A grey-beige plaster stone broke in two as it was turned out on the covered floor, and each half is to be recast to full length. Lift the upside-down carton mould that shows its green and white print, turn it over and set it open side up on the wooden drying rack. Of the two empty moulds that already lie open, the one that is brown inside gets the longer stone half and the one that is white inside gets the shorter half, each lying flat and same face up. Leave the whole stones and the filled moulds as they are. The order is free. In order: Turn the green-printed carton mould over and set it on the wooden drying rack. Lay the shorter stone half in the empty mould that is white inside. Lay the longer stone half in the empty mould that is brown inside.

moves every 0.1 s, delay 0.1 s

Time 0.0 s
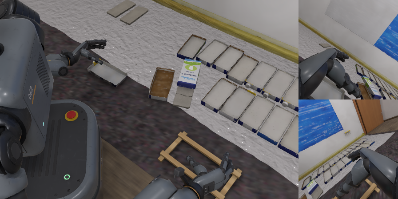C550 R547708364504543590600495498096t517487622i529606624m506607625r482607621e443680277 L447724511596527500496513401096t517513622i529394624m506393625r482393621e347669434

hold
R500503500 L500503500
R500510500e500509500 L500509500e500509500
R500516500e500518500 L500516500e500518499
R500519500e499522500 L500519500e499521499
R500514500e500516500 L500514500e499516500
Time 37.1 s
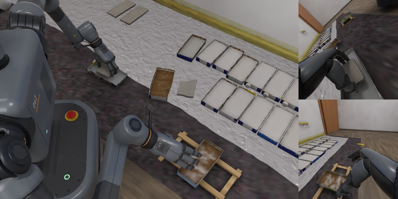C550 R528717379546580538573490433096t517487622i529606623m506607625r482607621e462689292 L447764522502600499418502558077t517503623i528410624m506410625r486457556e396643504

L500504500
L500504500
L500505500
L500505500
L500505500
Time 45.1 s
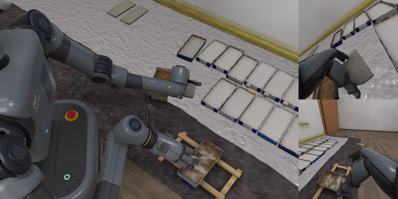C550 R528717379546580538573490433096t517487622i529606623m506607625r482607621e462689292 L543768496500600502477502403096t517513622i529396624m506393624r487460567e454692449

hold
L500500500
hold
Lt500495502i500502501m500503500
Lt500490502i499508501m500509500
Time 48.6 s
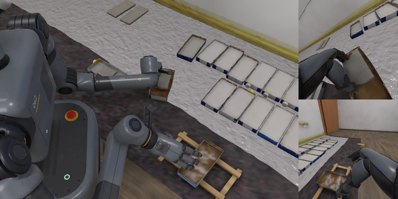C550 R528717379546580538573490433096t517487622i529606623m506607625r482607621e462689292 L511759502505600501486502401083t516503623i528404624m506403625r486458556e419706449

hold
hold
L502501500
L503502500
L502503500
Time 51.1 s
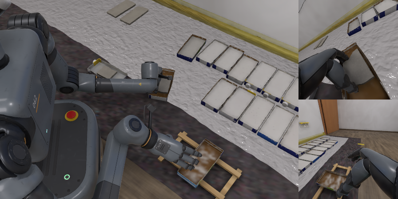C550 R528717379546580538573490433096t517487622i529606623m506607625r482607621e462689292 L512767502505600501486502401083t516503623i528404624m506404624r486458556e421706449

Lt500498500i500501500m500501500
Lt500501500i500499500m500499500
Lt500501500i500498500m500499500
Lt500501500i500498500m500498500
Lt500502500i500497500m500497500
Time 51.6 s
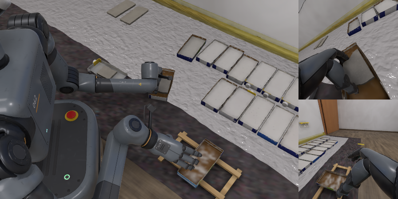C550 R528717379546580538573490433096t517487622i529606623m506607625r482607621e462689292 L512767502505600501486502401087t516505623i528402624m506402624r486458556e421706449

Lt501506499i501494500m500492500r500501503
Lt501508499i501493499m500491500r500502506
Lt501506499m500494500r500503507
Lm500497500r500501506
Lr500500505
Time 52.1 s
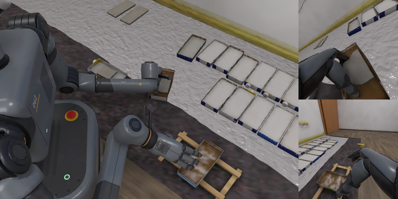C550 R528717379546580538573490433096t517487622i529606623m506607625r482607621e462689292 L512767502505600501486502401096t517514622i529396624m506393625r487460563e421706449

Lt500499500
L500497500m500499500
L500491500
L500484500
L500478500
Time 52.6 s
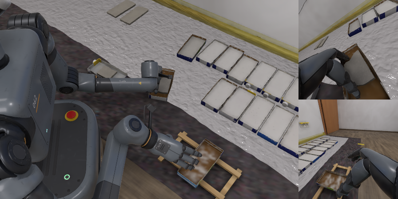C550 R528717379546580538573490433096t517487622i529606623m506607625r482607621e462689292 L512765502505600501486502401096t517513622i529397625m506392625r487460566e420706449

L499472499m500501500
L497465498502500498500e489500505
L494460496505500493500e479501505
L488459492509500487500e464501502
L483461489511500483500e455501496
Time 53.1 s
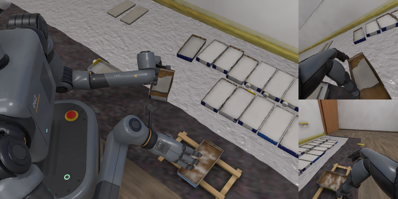C550 R528717379546580538573490433096t517487622i529606623m506607625r482607621e462689292 L510747501512599506487508401096t517513622i529397625m506393625r487460566e415706450

L481463487513501481500
L481465486513501481500
L482467487512500481500
L485472489511500483500
L489480492508500488500
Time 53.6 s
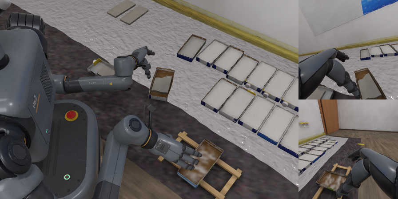C550 R528717379546580538573490433096t517487622i529606623m506607625r482607621e462689292 L501727495544585528494534406096t517513622i529397624m506393625r487460566e391705445

L494489495505500493500
L498496498
hold
L500500500
hold
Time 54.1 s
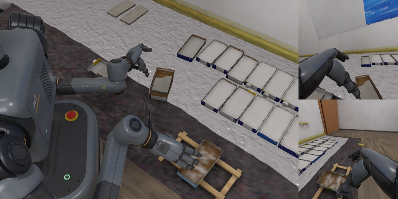C550 R528717379546580538573490433096t517487622i529606623m506607625r482607621e462689292 L499722493551579533497540408096t517513622i529397624m506393625r487460566e385704443

hold
hold
hold
hold
hold
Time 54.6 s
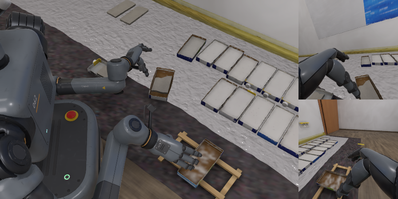C550 R528717379546580538573490433096t517487622i529606623m506607625r482607621e462689292 L499722493551579533497540408096t517513622i529396624m506393625r487460566e385704443

hold
hold
hold
hold
hold
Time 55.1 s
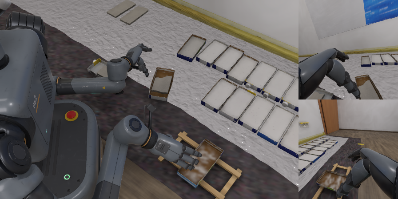C550 R528717379546580538573490433096t517487622i529606623m506607625r482607621e462689292 L499722493551579533497540408096t517513622i529396624m506393625r487460566e385704443

hold
hold
hold
hold
hold
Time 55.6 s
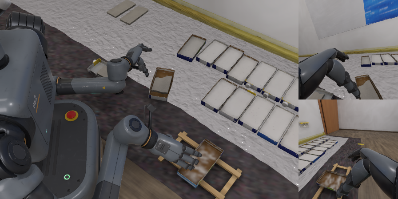C550 R528717379546580538573490433096t517487622i529606623m506607625r482607621e462689292 L499722493551579533497540408096t517513622i529396624m506393625r487460566e385704443

done
